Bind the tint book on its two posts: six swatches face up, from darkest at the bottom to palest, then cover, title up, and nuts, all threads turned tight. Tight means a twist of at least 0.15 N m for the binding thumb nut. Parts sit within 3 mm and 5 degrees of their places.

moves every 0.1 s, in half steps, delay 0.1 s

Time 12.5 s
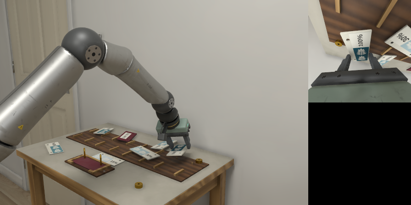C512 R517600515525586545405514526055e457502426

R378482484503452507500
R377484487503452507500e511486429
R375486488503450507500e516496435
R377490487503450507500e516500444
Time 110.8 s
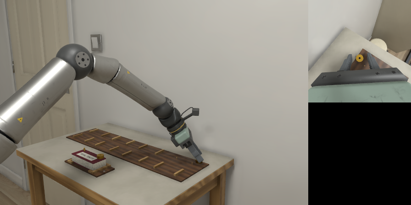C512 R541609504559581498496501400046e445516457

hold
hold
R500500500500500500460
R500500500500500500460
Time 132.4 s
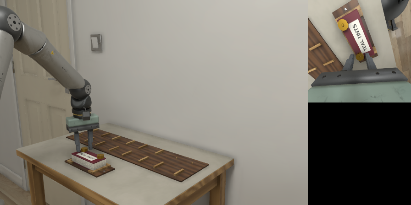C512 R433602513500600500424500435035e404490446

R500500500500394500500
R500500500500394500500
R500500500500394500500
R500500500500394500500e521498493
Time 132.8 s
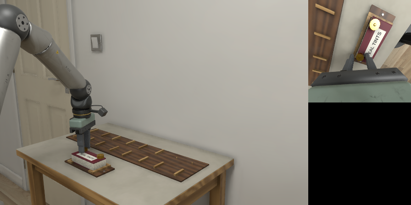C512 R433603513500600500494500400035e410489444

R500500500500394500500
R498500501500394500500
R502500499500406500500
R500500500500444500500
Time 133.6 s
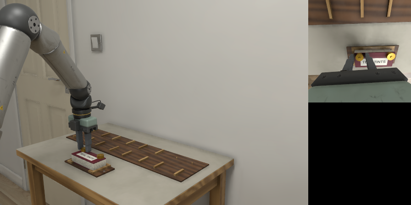C512 R433602513500600500579500438035e415489443

R500500500500518500500
R498500501500552500500
R498500501500584500500e475500507
R500500500500600500500
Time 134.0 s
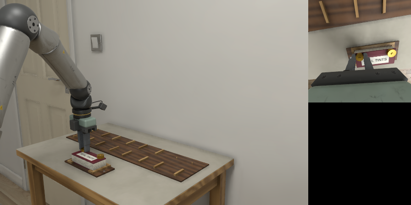C512 R433602513500600500558500419023e413489444

R500500500500602500500
R500500500500602500500
R498500501500602500500
R498500501500602500500e471502509
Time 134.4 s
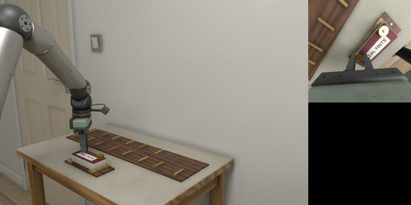C512 R433603513500600500484500401023e408490445

R498500501500602500500
R499500503500602500500
R499500503502602499500
R499500503502602499500e469506510
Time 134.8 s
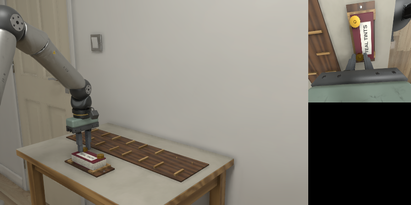C512 R433603513500600500419500441023e402490447

R499500503500602500500
R501500502500602500500
R501500502502602499500
R501500502502602499500
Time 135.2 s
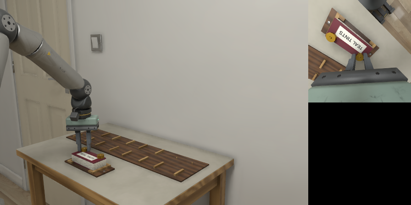C512 R433603513500600500401500516023e396492449

R501500502500602500500e467512513
R501500502500604500500
R501502502500604500500
R503502501500602500500
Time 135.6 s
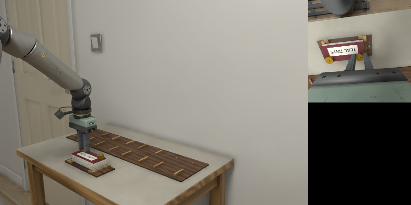C512 R433603513500600500442500581023e389494452

R503502501500602500500e465516514
R503502501501602497500
R502502499499602498500
R502502499500602500500
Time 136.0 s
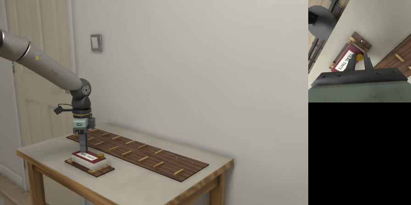C512 R433603513500600500515500599023e381498455

R502502499500602500500e464524517
R502502499500602500500
R500502500500600500500
R500502500500590500500
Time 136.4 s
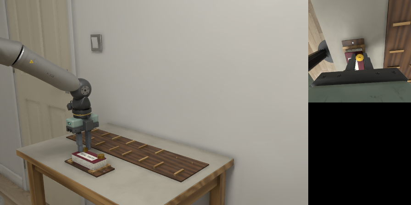C512 R433603513500600500581500559023e374503458

R500502500500578500500e472526515
R500502500500566500500
R500502500498556501500
R499502498498538501500
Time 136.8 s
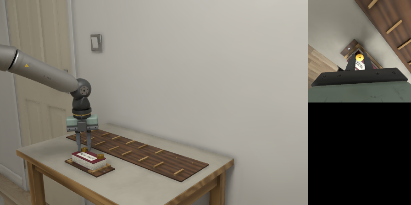C512 R433603513500600500600500507023e369508461

R499502498500522500500
R499502498500516500500
R500502500500514500500
R500502500500514500500
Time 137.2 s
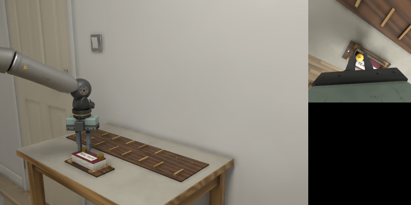C512 R433603513500600500599500489023e368509461

R500502500500514500500
hold
hold
R500502500500502500515
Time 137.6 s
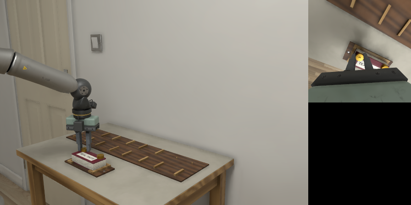C512 R433603513500600500598500483023e367509462

hold
hold
hold
R500498500
R500488500
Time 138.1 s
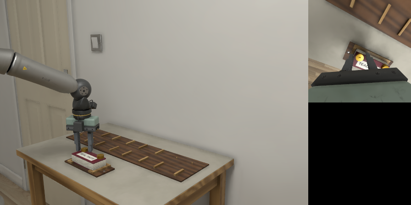C512 R433603513500600500598500482038e367509462

R500476500500498500540
R499462498504490498540
R497448495511478495540e494464459
R498440490520460491532e494444435
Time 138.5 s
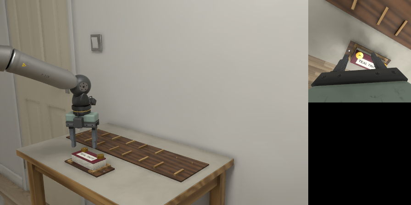C512 R433596513501600503599499487092e367504456

R497438488525444486500
R496438486528438480500
R495440485528436476500
R495442485526438470500
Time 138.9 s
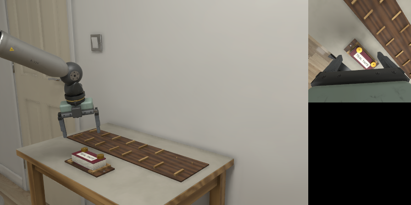C512 R432583510508597524595485528110e370488434

R496446486523444469500
R496462491516458477500
R499476494510474484500
R499488498505488491500
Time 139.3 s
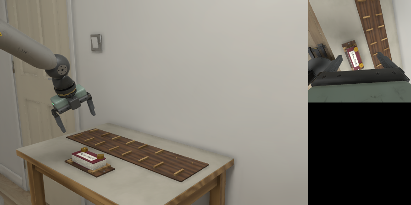C512 R432572507514589543573462556110e377479415

hold
hold
hold
hold
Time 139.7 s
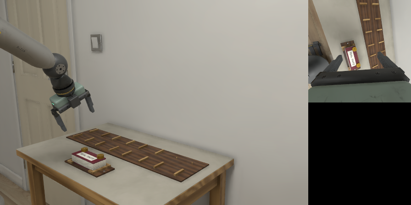C512 R431571507515588544571459558110e378479414

hold
hold
hold
hold
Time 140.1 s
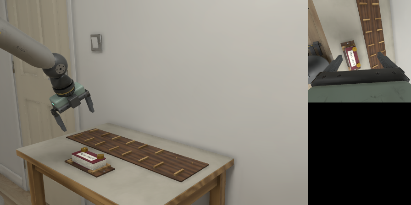C512 R431571507515589544571459558110e377479414

hold
hold
hold
hold
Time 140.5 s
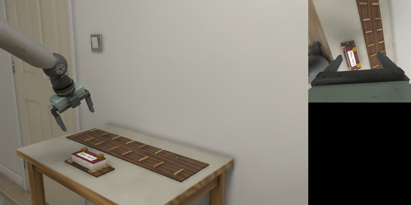C512 R431571507515589544571459558110e377479414

done
